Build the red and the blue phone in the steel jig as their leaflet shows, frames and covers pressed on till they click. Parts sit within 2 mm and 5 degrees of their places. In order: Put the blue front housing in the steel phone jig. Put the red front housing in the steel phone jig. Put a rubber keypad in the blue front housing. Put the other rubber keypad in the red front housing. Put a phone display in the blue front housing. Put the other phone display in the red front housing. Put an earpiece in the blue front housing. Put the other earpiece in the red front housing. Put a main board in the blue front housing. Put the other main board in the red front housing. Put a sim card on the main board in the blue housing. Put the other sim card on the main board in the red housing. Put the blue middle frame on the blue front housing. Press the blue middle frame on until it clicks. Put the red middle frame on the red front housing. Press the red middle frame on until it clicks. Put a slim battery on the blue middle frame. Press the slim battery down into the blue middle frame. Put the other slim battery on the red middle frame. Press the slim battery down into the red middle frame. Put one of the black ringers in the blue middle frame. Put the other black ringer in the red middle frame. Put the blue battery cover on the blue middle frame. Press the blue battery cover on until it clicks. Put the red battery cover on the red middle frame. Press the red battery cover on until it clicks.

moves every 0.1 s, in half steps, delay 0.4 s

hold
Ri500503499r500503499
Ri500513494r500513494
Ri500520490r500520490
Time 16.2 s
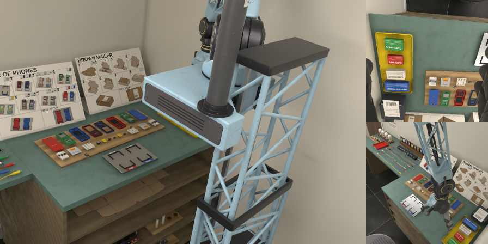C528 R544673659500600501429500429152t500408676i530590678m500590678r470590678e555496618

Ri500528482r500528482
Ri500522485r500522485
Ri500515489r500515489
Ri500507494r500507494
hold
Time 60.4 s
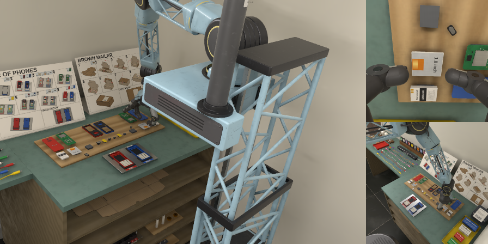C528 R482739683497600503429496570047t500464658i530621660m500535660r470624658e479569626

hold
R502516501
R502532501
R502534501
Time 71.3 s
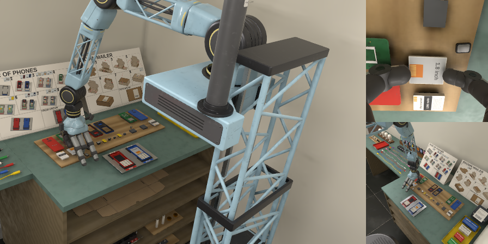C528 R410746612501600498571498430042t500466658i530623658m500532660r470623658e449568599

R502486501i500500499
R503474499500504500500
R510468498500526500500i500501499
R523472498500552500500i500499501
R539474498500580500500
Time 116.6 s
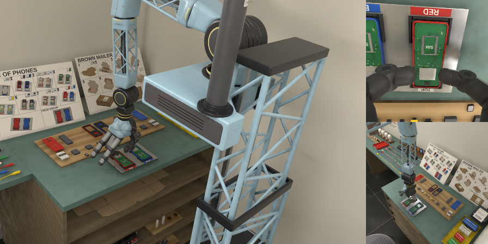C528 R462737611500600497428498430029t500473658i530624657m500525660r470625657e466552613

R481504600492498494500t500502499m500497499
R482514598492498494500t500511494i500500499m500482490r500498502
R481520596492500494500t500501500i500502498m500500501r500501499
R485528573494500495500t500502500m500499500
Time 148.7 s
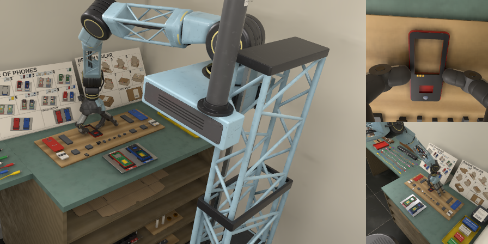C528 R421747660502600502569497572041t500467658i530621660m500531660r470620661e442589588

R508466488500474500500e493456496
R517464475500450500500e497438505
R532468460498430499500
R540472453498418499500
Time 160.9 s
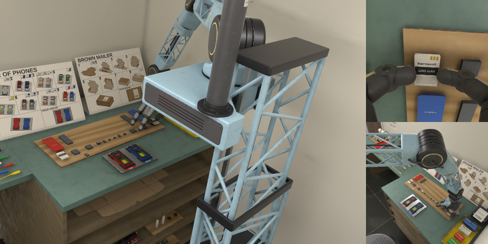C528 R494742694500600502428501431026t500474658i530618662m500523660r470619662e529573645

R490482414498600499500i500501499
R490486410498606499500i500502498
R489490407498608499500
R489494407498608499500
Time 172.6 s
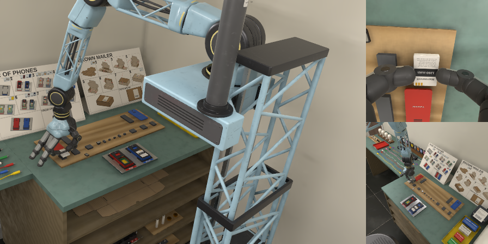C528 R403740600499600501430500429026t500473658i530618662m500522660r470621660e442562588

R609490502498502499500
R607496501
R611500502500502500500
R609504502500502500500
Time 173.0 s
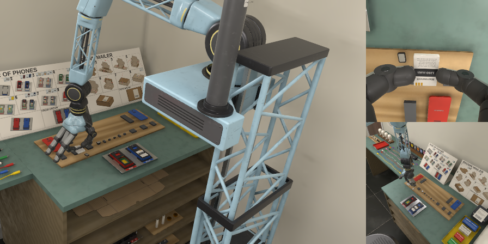C528 R423734601499600501429500429026t500473658i530618662m500522660r470621660e446552591

R609510502
R609518501498502499500
R596522501
R572526500
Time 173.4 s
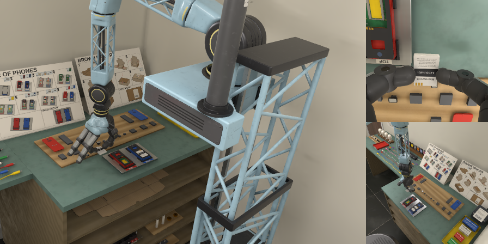C528 R446734601498600501428499430026t500473658i530618662m500522660r470621660e450549596

R541522498
R516512499
hold
hold
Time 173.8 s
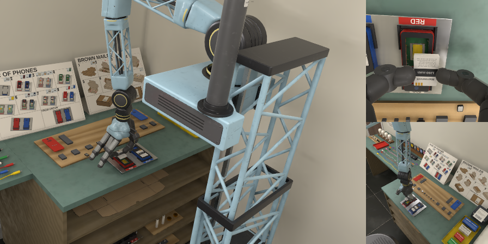C528 R465739602498600500428499431026t500473658i530618662m500522660r470621660e453554601

hold
R499508502498500504500
R499514502497500505500
R502516501
R498510499499500502500
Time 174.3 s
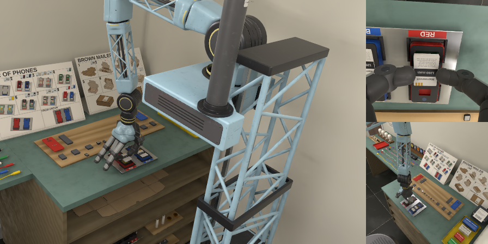C528 R467740602499600500428499431026t500473658i530618662m500522660r470621660e453556602

hold
R501502498
hold
hold
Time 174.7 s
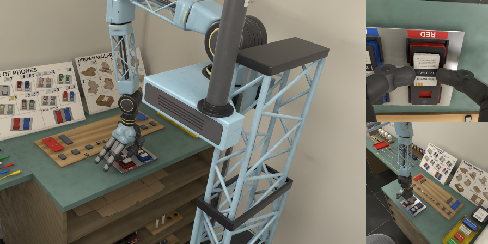C528 R467743602496600499428497431026t500473658i530618662m500522660r470621660e455559605

hold
R500500500t500501500m500499499
Rt500501500m500500501
Rt500499500m500501500
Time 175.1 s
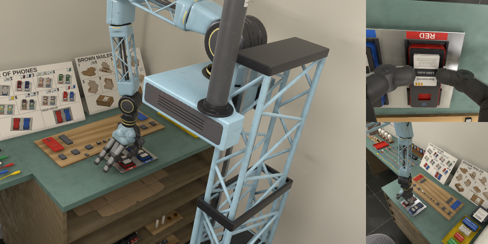C528 R467743602496600499428496431026t500473658i530618662m500522660r470621660e455559605

hold
Rt500498500m500502500
Rt500498500i500503498m500504500r500501499
Rt500499500i500505496r500502498
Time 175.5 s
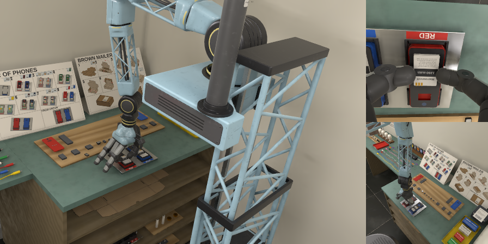C528 R467743602496600499428496431026t500473658i530618662m500522661r470621660e455559605

Ri500505496r500503497
Ri500504497
Rt500501500r500505496
Ri500501499
hold
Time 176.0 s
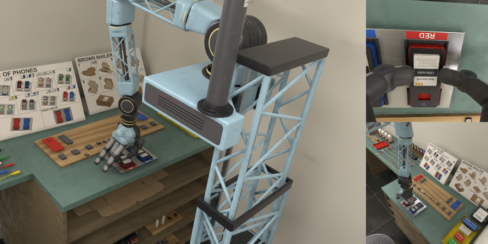C528 R467743602496600499428496431032t500471658i530622659m500526661r470621661e455559605

Rr500501499
R500496500i500501499
R500490500
R489488490502500496500e489488486
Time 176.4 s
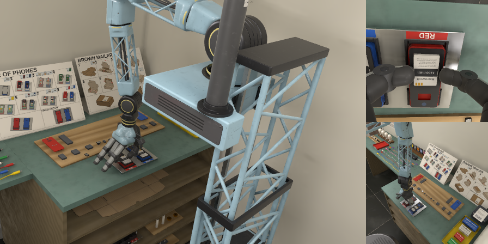C528 R467743602496600499428496431031t500472658i530624658m500526661r470625657e455559605

R472492472506500492500e451490442
R467502468507500490500e439502426
R480510478505500494500e461510453
R496516496e488518487
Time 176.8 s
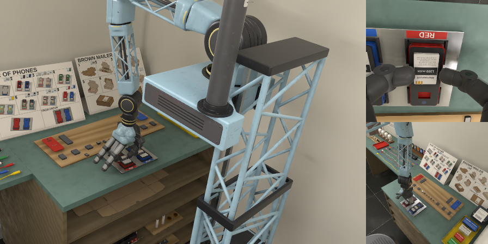C528 R467742601497600499428497431031t500472658i530624657m500526661r470625657e455558604

R503516504
R502516501t500499501
R498514499
R500514500
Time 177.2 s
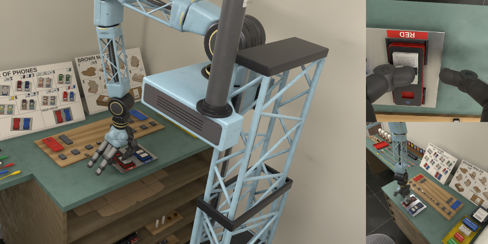C528 R462743597501600503427503431031t500472657i530624657m500527661r470625657e447559595

Rt500497503
Rt500497504
hold
Rt500496505
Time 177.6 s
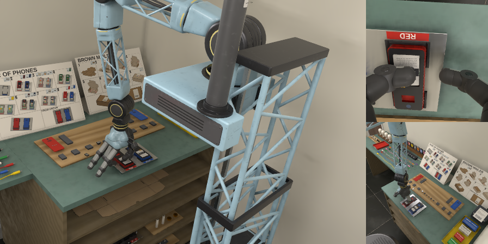C528 R463745597502600503428503431030t500473656i530624657m500527661r470625657e446561594

hold
Rt500496505
Rt500496505
Rt500496505
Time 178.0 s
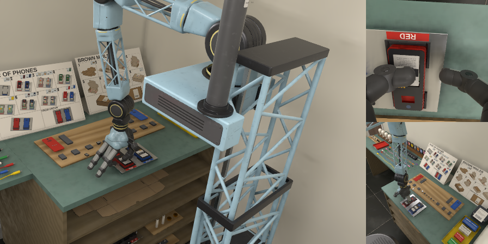C528 R463745597502600503428504431030t500473656i530624657m500527661r470625657e446561593

Rt500495505
Rt500495506
R500504500t500499503m500497499
R500488500t500503501m500495499
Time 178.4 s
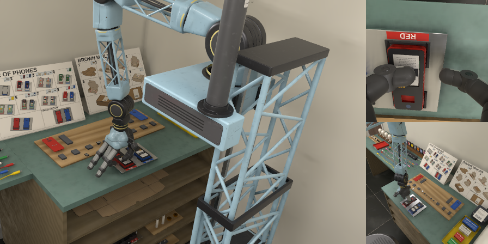C528 R463745597502600504428504431031t500473657i530624657m500527661r470625657e445561593

R498472504t500501500m500498499
R489460517t500508496i500497503m500487494r500497503
R477458531499498502500t500515492i500493506m500476487r500493506
R460466552t500500501i500500499m500500501r500500499
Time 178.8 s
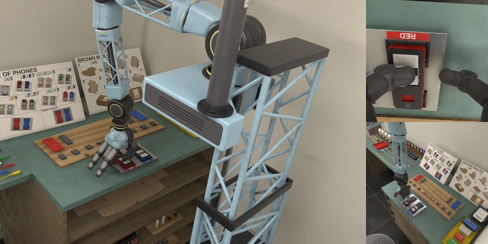C528 R462744597502600503428504431029t500472659i530624657m500524660r470625657e446560593

R447474565497498501500t500497502i500502498r500502498
R442482574497498501500i500505496
R443490577
R441498576499498502500
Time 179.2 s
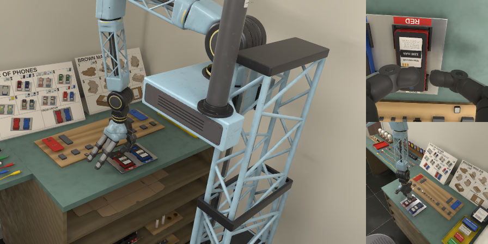C528 R458736603501600503428503430003t500482654i530620661m500508652r470620661e450551597

R441506573498498504500
R441516576498498504500
R450522569
R461528550499498502500
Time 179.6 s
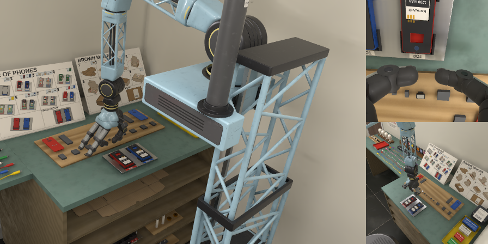C528 R446733618500600502429501429022t500476657i530625657m500521660r470625657e459550606

R473526531
R488516514
hold
hold
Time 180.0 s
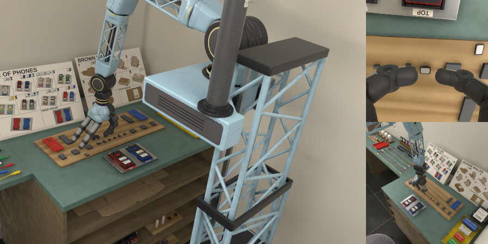C528 R435737632499600500430500428022t500476657i530625657m500521660r470625657e465558614

R500516500
R500530500
R500532500
R500520500
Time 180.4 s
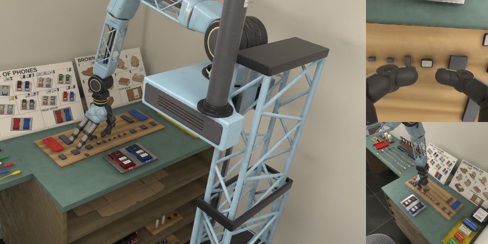C528 R434739634499600500430500428022t500476657i530625657m500521660r470625657e466560615

R501512498
R500506500
R500504500
hold
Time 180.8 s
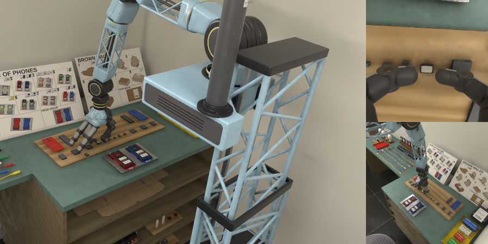C528 R433745634499600500430499428022t500476657i530625657m500521660r470625657e465566615

hold
hold
Rt500504500m500497500
Rt500506500m500496500
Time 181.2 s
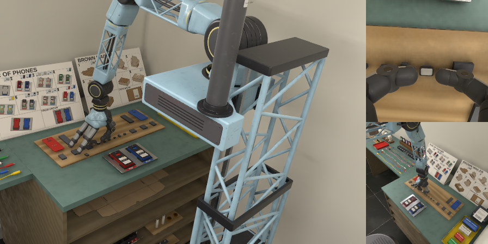C528 R433746634499600500430499428022t500476657i530625657m500521660r470625657e465567615

Rm500496500
Rt500504500m500496500
Rt500503500m500496500
Rt500498500m500500501
Rt500499499i500498501m500499499r500498502
Ri500497502r500496503
